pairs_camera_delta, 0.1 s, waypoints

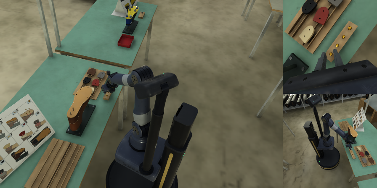R -247 -19 1733, -34 35 87, 79 -40 47, 24. Base. Camera 1318, 8 -69 -72

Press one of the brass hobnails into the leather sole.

position x=-4 y=+12 z=+16 rotation rx=+0.3 ry=-0.5 rz=-0.5 | base forward=+0 left=+0 turn_left=+0.0
